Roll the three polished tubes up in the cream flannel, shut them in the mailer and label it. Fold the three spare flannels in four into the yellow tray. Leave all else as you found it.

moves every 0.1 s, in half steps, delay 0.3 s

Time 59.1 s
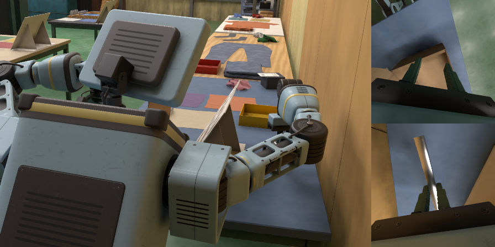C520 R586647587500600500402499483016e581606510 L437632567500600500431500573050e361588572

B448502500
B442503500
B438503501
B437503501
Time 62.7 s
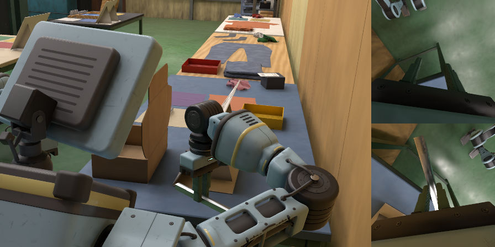C520 R508637487501600500432501427016e559602432 L411631495500600500431500572050e335588500

R438488465500478500500
R464494478500486500500
R488498493
hold
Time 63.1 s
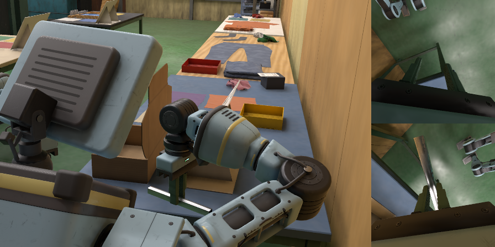C520 R494634479500600500446501416016e556599437 L411631495500600500431500572050e335588500

hold
hold
hold
hold
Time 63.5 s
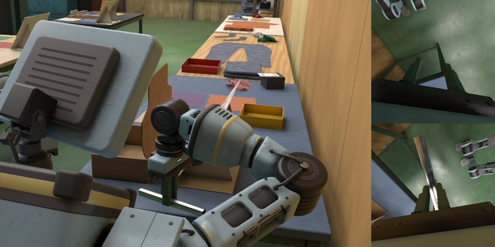C520 R492634478500600500448500415016e555599437 L411631495500600500431500572050e335588500

B500502497
B499505494
B498507491
B497509488
B496511485
B496513482
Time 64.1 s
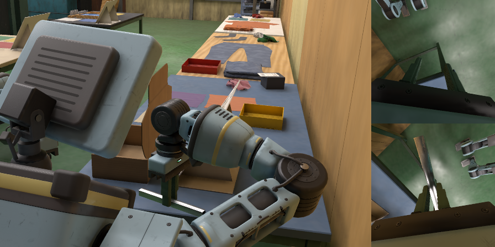C520 R492634477500600500447500415016e555599436 L411631496500600500432500573050e335588501

B495515479
B495518477
B494520474
B493521471
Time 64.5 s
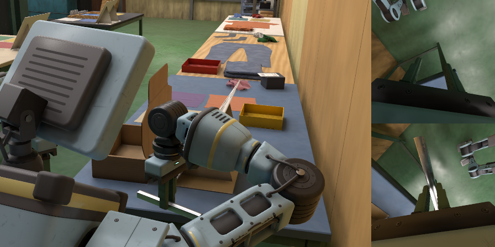C520 R491634473500600500442500419016e550599428 L411631496500600500436500577050e335588506

B493523469
B493525467
B492527464
B492529462
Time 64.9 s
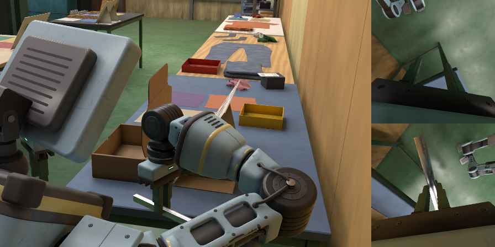C520 R488634467500600500436500423016e545599419 L410631496500600500442500581050e336588511

B491531460
B491532458
B491533456
B490534454
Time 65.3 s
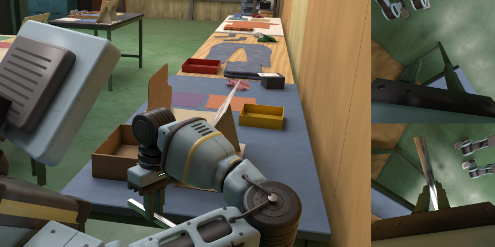C520 R483634459500600500427500432016e532599402 L410631498500600500453500588050e338588523

B490535453
B490536452
B489537451
B489538449
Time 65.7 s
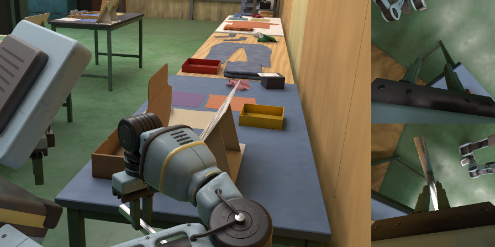C520 R476634450500600500418500443016e517599387 L409631499500600500466500594050e341588534

B489539448
B489540448
B489540448
B489540447
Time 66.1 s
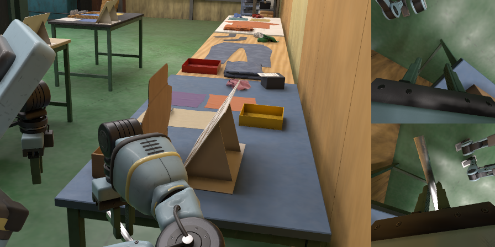C520 R467634441500600500410500457016e498599373 L408631500500600500481500598050e347588545

B489540446
B489540447
B489540447
B489539448
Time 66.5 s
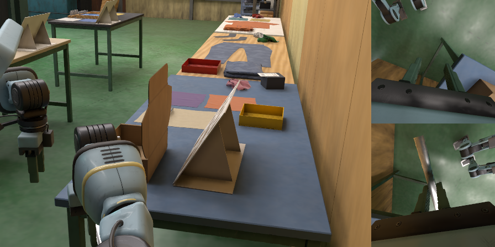C520 R456634434500600500404500472016e475599362 L408631502500600500497500600050e355588556

B489539448
B490539448
B490538449
B490537451
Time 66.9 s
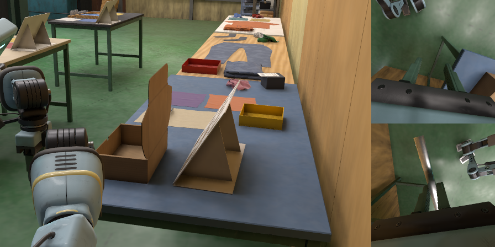C520 R444634429500600500401500488016e451599354 L408631503500600500514500599050e364588566

B489537452
B490536453
B490534454
B491533456
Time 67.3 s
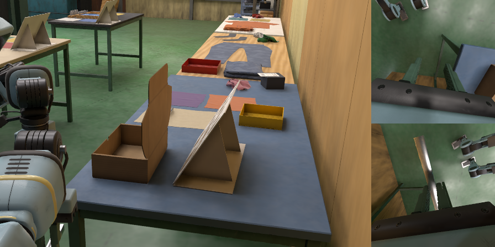C520 R433634426500600500400500504016e428599351 L408631505500600500529500596050e375588573

B491531458
B491530460
B491529462
B492527464
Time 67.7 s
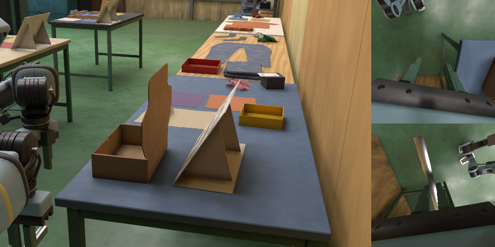C520 R422634425500600500401500517016e407599351 L409631506500600500542500591050e385588579

B493525467
B493523469
B494521471
B494519474
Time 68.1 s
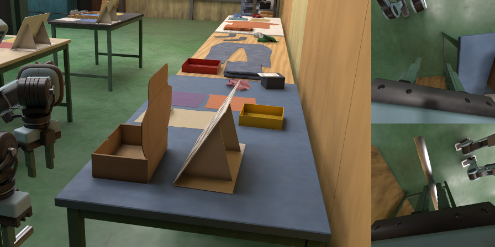C520 R413634425500600500404500528016e390599353 L409631507500600500552500586050e394588582

B495517477
B495516480
B496514482
B497511485
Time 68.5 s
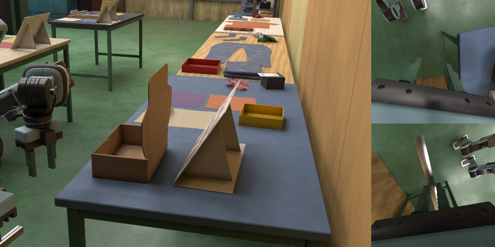C520 R407634425500600500406500535016e381599355 L409631508500600500558500582050e399588583

B497508489
B498506492
B499504494
hold
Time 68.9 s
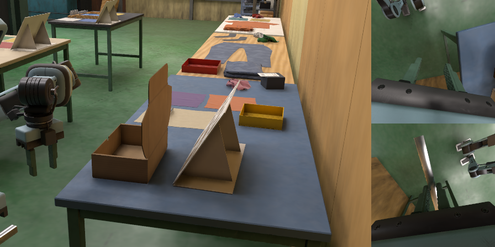C520 R403634426500600500408500540016e371599358 L410631509500600500562500578050e404588584

B499501499
B500502500
B500503500
B500504500
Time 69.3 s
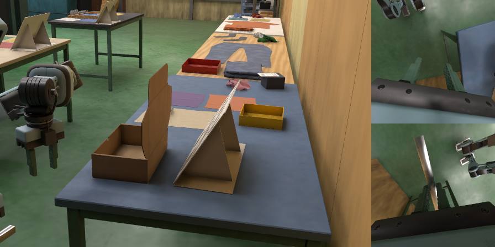C520 R403634426500600500409500541016e370599358 L410631508500600500563500578050e405588584

B500506500
B500507500
B500508500
B500509500
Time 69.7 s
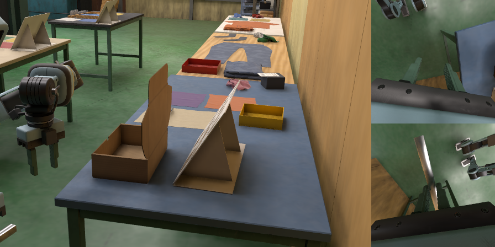C520 R403634428500600500409500541016e370599360 L410631510500600500563500578050e405588586

B501511500
B501512500
B500513500
B500515500
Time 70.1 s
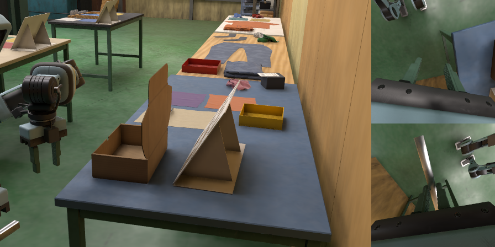C520 R403634432500600500409500541016e371599364 L411631514500600500563500578050e406588590

B501516500
B501517500
B500518500
B500519500
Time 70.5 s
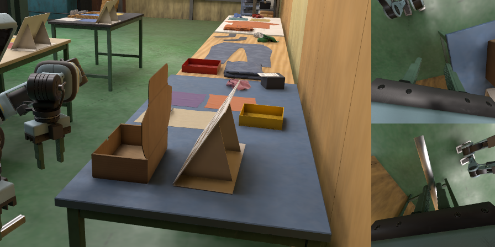C520 R405634438500600500409500541016e372599370 L412631520500600500563500578050e407588596

B501521500
B501522500
B501523500
B501524500
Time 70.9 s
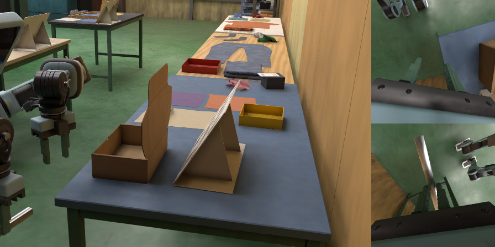C520 R406634446500600500409500541016e374599379 L414631529500600500563500578050e409588605

B501525500
B500526500
B500527500
B501528500
